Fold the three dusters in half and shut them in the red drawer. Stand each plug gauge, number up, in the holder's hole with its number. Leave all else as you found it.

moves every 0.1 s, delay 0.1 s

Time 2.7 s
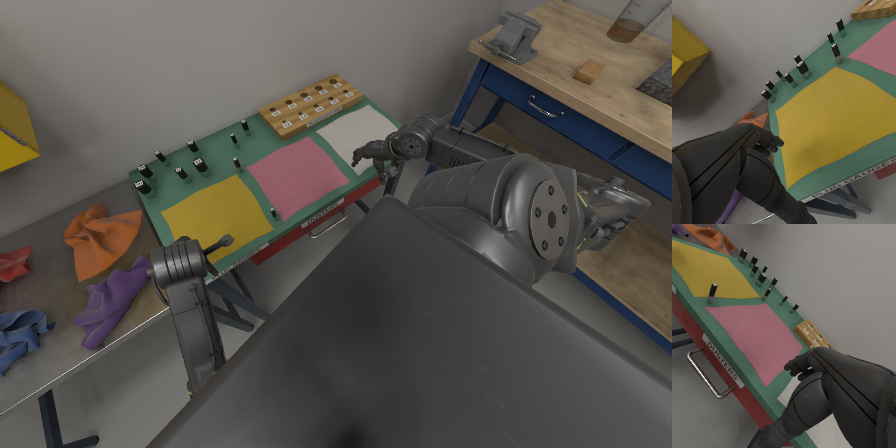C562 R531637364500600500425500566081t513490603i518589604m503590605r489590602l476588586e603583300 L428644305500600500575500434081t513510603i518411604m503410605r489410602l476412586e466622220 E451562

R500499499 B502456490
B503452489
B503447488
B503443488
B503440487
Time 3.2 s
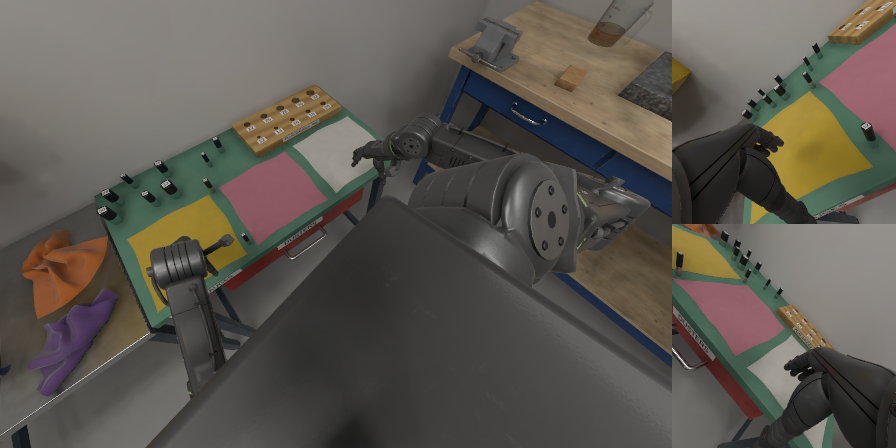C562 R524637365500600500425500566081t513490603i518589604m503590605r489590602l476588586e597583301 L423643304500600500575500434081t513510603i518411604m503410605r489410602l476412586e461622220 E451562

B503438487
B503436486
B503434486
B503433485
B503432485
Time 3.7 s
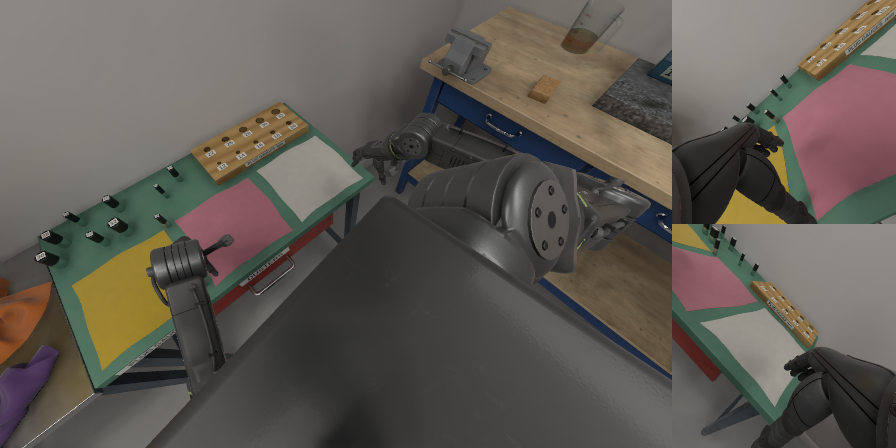C562 R526638364500600500425500566081t513490603i518589604m503590605r489590602l476588586e599584300 L424644305500600500575500434081t513510603i518411604m503410605r489410602l476412586e462623220 E451562

B503433485
B504434486
B504436486
B503437486
B502440487
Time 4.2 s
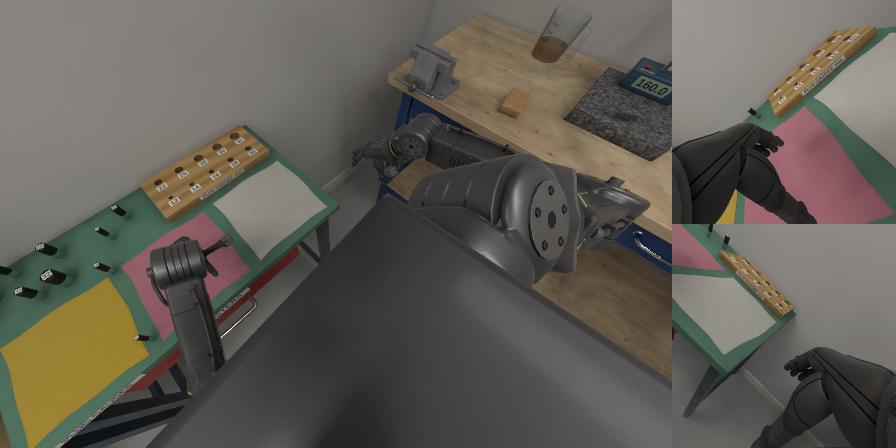C561 R520640367500600500424500565081t513490603i518589604m503590605r489590602l476588586e593586303 L418646305500600500576500435081t513510603i518411604m503410605r489410602l476412586e457625221 E451562

B503443488
B503447488
B503451489
L499500498 B502456490
B502461492
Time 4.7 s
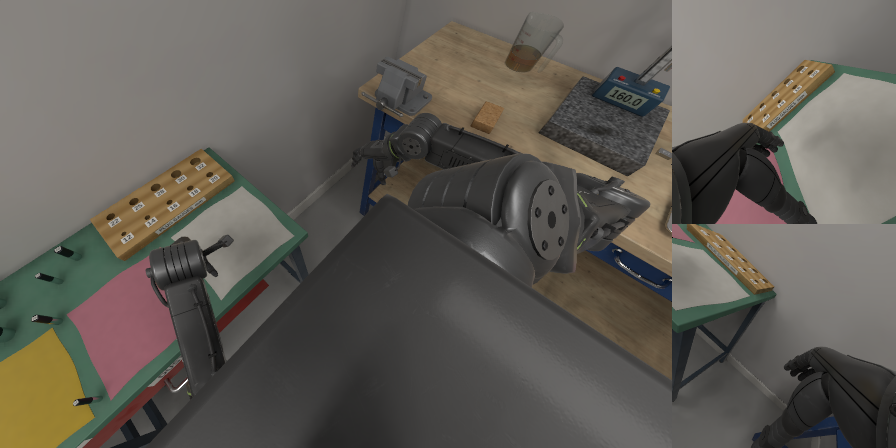C562 R522637365500600500424500565081t513490603i518589604m503590605r489590602l476588586e596583301 L421643304500600500576500435081t513510603i518411604m503410605r489410602l476412586e460622219 E451562

B502467493
B501472494
B501478495
B501484496
B501491498
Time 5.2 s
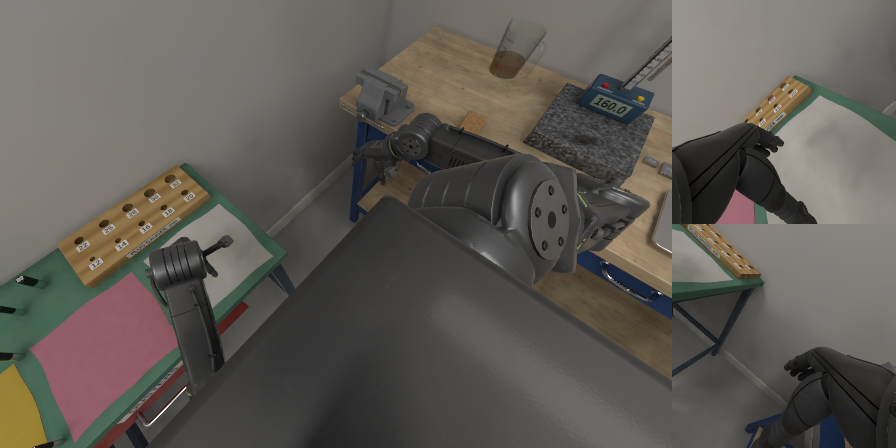C562 R524636364500600500424500565081t513490603i518589604m503590605r489590602l476588586e597582300 L423642303500600500576500435081t513510603i518411604m503410605r489410602l476412586e461621218 E451562

hold
hold
hold
hold
hold
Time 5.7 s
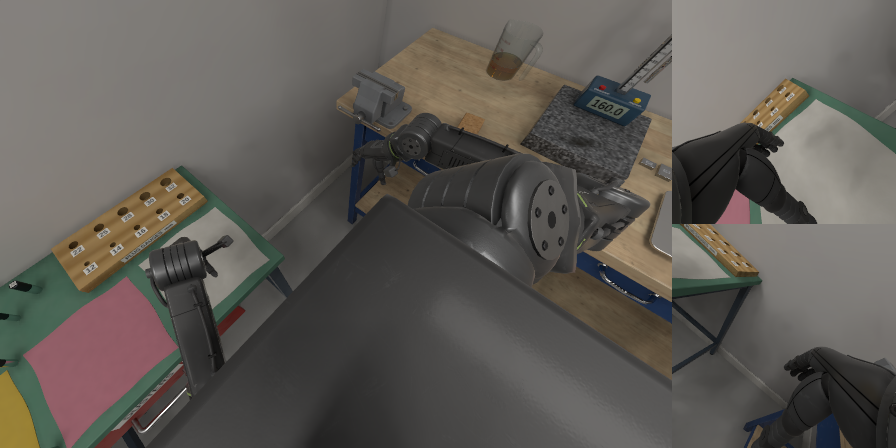C562 R520634363500600500425500566081t513490603i518589604m503590605r489590602l476588586e593581299 L418641303500600500575500434081t513510603i518411604m503410605r489410602l476412586e456620218 E451562

hold
hold
hold
hold
E511498
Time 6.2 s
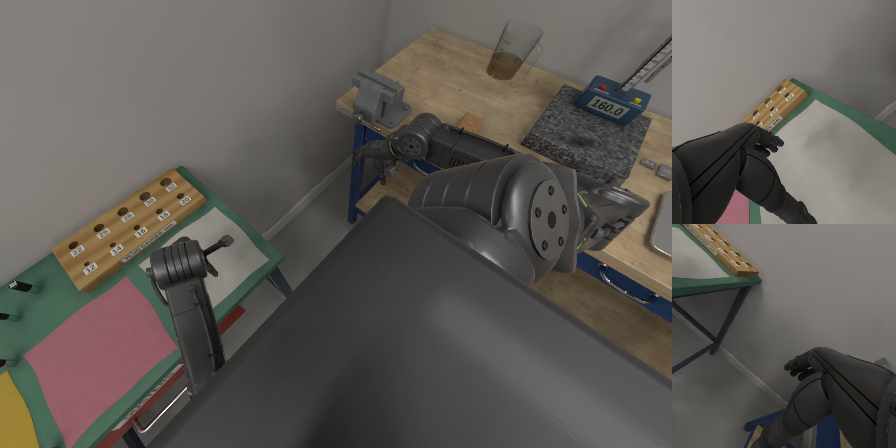C562 R520635363500600500425500566081t513490603i518589604m503590605r489590602l476588586e592581299 L418641303500600500575500434081t513510603i518411604m503410605r489410602l476412586e456620218 E451562

E537493
E571486
E605479
E627475
E634473
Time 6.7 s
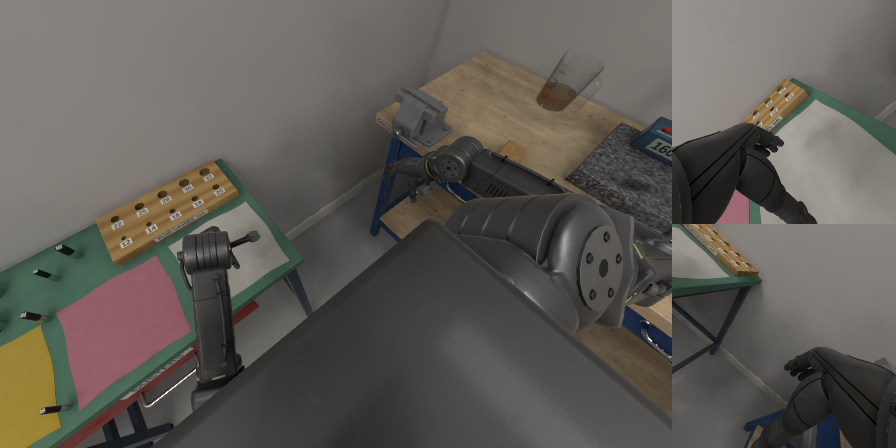C559 R546639359500600500436500577081t513490603i518589604m503590605r489590602l476588586e607585284 L435645316500600500564500423081t513510603i518411604m503410605r489410602l476412586e460624226 E464559

E624475
E598480
E562488
hold
hold
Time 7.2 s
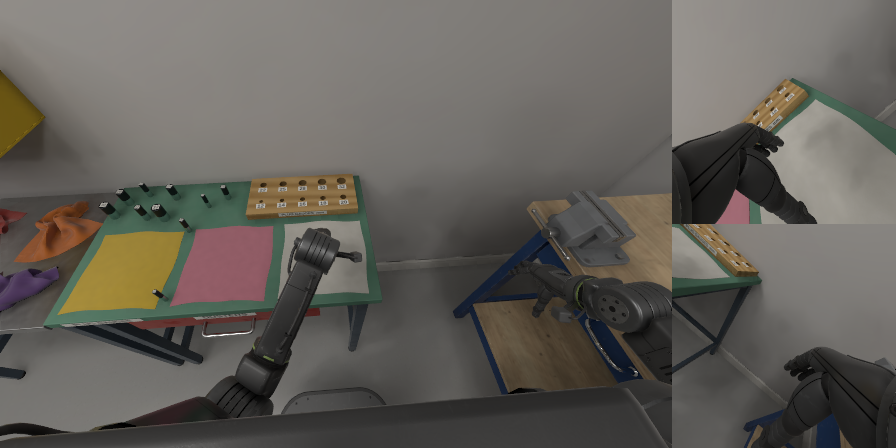C553 R609638306500600500493500600081t513490603i518589604m503590605r489590602l476588586e616584209 L494644335500600500507500400081t513510603i518411604m503410605r489410602l476412586e462623248 E498552

hold
hold
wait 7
R492498505t500505501i500495501m500494500r500495500l500496502 L497499502t500495501i500505501m500506500r500506500l500504502
R484496511t500511501i500489501m500489500r500489500l500492504 L494499504t500489501i500511501m500511500r500511500l500508504
R476495517t500511501i500487501m500488500r500488500l500492504 L492499507t500489501i500513501m500512500r500512500l500508504
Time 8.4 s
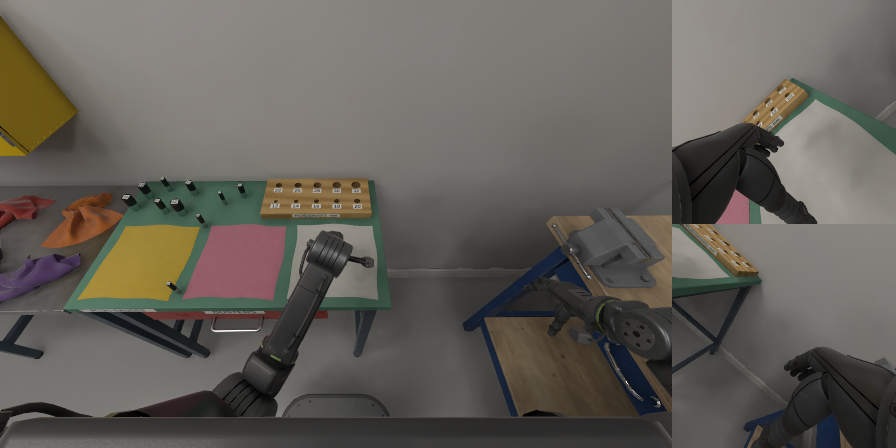C552 R614638298500600500500500600081t513490603i518589604m503589605r489590602l476588586e614584201 L502645335500600500500500400081t513510603i518411604m503411605r489410602l476412586e463623251 E500552

R472494520t500512500i500489500m500488500r500488500l500494503 L490499509t500488500i500511500m500512500r500512500l500506503
R469494522t500511500i500489500m500488500r500488500l501493502 L490498510t500489500i500511500m500512500r500512500l501507502
R468494523t500512500i500489500m500488500r500488500l501490502 L489498510t500488500i500511500m500512500r500512500l501510502
R466494524t500506500i500498500m500498500r500494500l500491501 L489498510t500494500i500503500m500502500r500506500l500509501e492499510
R465493525t501522497i500490499m500495499r500496500l500493500 L488498511t501478497i500510499m500505499r500504500l500507500e489499512
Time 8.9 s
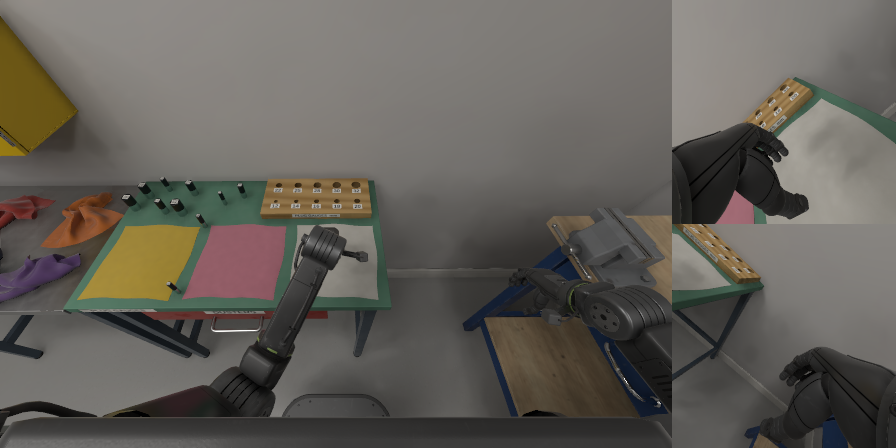C552 R604637306500600499500501600047t513509605i518568606m503569605r490569602l477574592e615588209 L499644338500600500500500400047t513491605i518432606m503431605r490431602l477426592e462623253 E500552

R463493527t500502500i500497500m500497500r500498500l500497500 L487498512t500498500i500502500m500503500r500502500l500503500e487498513
R461492528t501510498i500492499m500494499l500498500 L487497512t500490498i500508499m500506499l500502500e486497514
R460492529t500493501i500502500m500499500 L487498513t499507501i500498500m500501500e485497514
R459492529 L486497513e485497515
R458494530 L486498513e484496515
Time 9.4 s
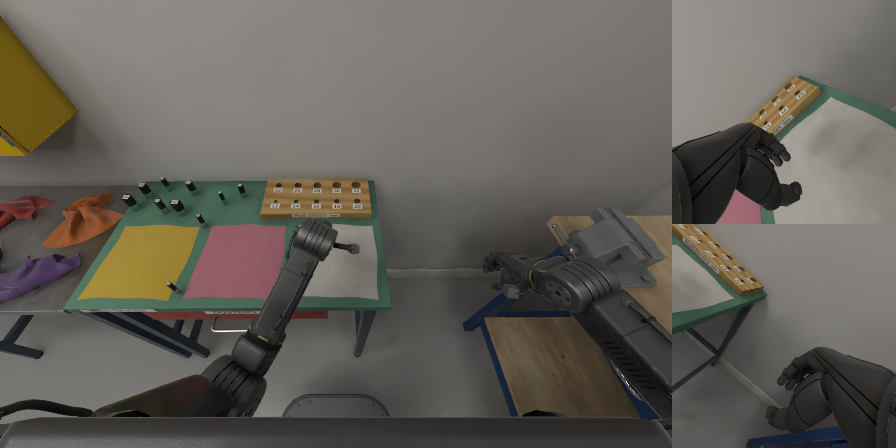C552 R592635315500600499500501600029t513521604i518561605m503563605r490565602l477567592e616593222 L495644342500600500500500400029t513479604i518439605m503437605r490435602l477433592e457622258 E500552

R456495531 L485497514e484496515
R455497531e483520547 L485498514e486495514
R454499531e486512550 L485498514
R454500531501500500500e485508549 L485498514
R454502531e483507549 L486497514
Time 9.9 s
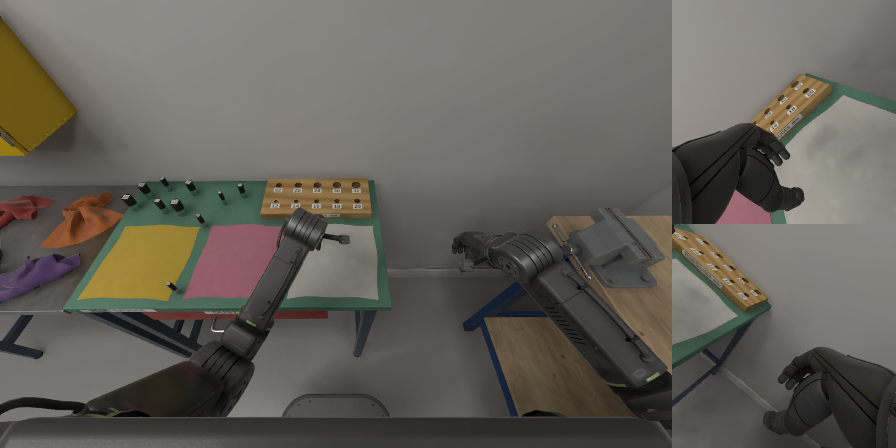C552 R577633326500600499500501600037t513515605i518564605m503564605r490565602l477566592e611601239 L490643348500600500500500400037t512485605i518436605m503436605r490435602l477433592e452621263 E500552

R454503531e479508547 L486497514
R454505530e472512545 L485498514e487495513
R454505530e467514541 L485497514e484493514
R454505530 L485497514e482492515
R454505529 L486498513e484492514
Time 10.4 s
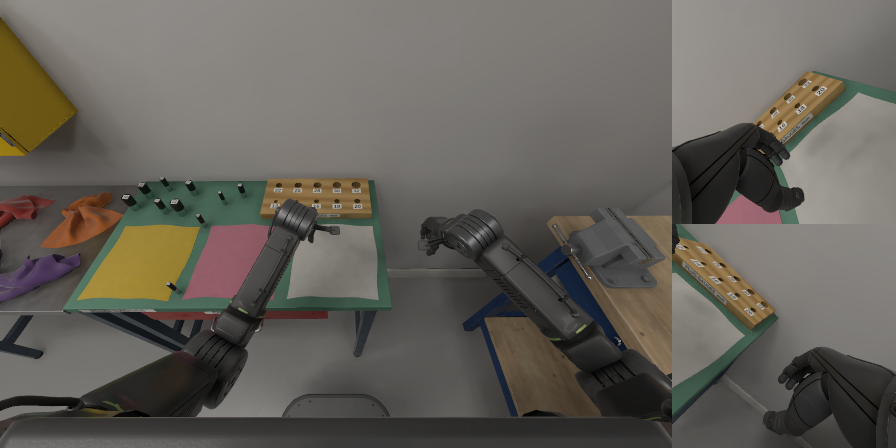C552 R558635339500600499501501600037t513515605i518564605m503564605r490565602l477566592e603604257 L484642354500600500500500400037t512485605i518436605m503436605r490435602l477434592e448619267 E500552

R455506528 L487499513e485492514
R456506527 L489502513e486492513
R458505527 L491504513e488492513
R459505526 L493506512e490492512
R461506525 L495508511e491492511
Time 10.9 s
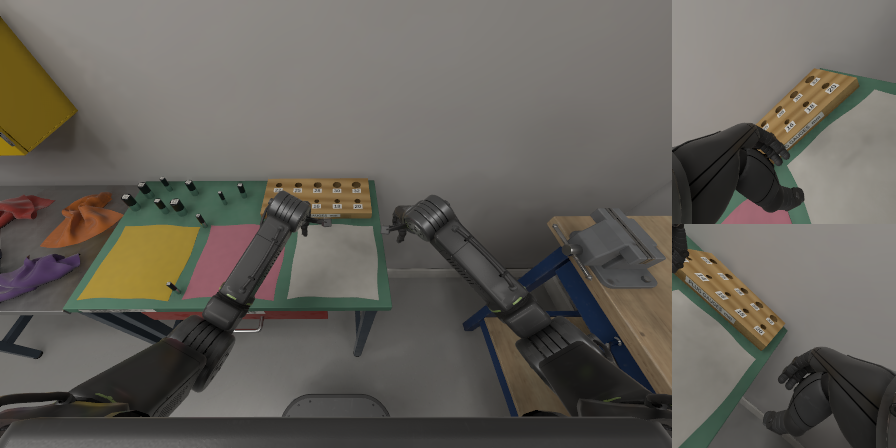C552 R542637351500600500501500600037t513515605i518564605m503564605r490565602l477566592e588609269 L480643359500600500500500400037t512485605i518436605m503436605r490435602l477434592e443616272 E500552

R465509524 L496509510e493492511
R469513523 L497509510e493492511
R475517522 L498510509e494492510
R479522520 L498509509e495492510
R483523519 L499509509e496492510
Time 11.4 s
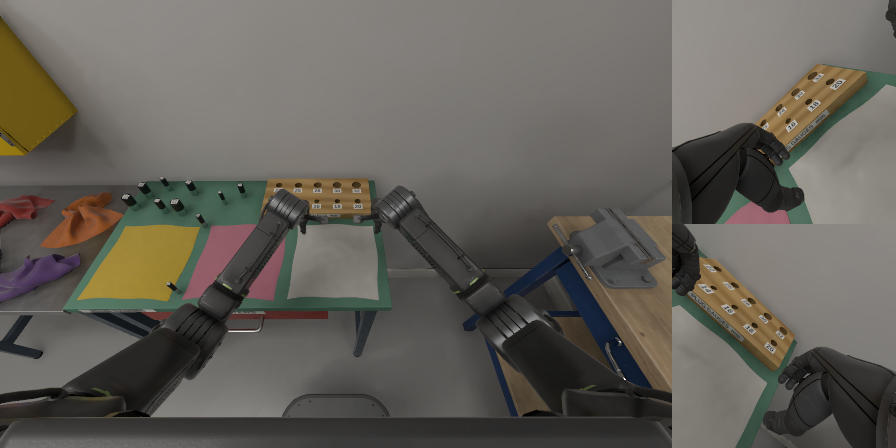C552 R529641360500600499500501600037t513515605i518564605m503564605r490565602l477566592e575609278 L479646363500600500500500400037t512485605i518436605m503436605r490435602l477434592e440613276 E500552

R486523516 L498508508e496493509
R490517511 Le497495507
R495510506
L500500500
hold
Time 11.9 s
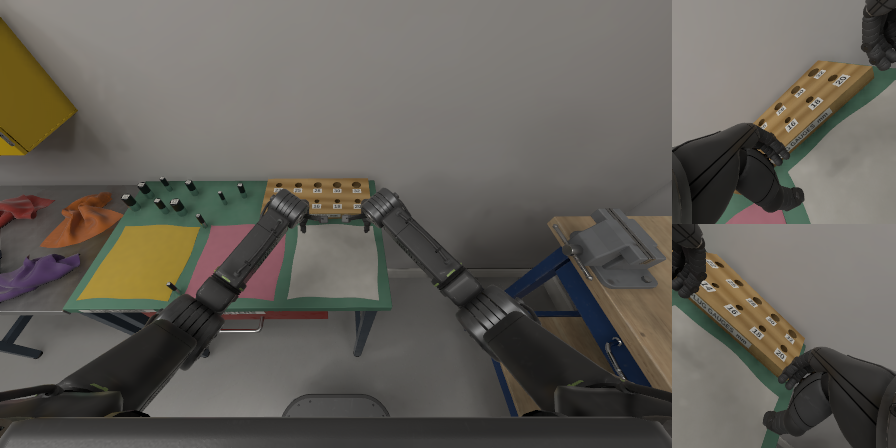C552 R524649366500600500500500600037t513515605i518564605m503564605r490565602l477566592e568608281 L478649366500600500500500400037t512485605i518436605m503436605r490435602l477434592e439611278 E500552

hold
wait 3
R501500499 L501499499
hold
hold
hold
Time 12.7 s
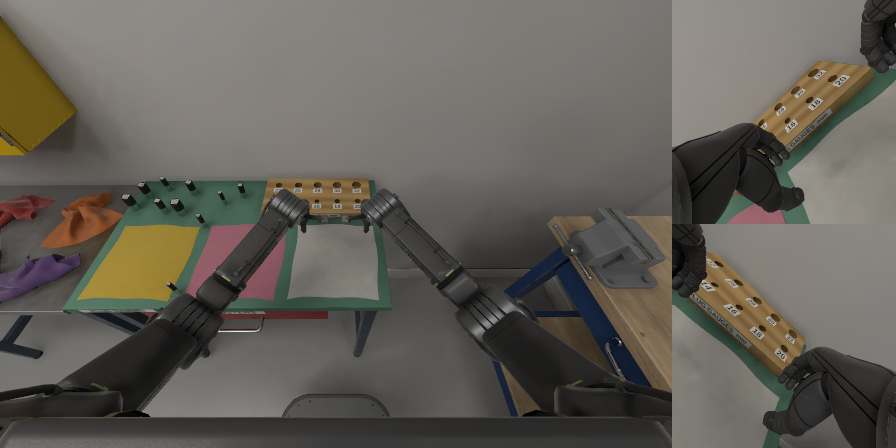C552 R524649367500600500500500600037t513515605i518564605m503564605r490565602l477566592e568608281 L479649367500600500500500400037t512485605i518436605m503436605r490435602l477434592e439611279 E500552

hold
R500503499 L500503500
R500507500 L500507501e498497504
R500512501 L500512502e497495505
R500515501 L500515502e497495506
R500517501 L499517502e499496504
R500518501 L499519501
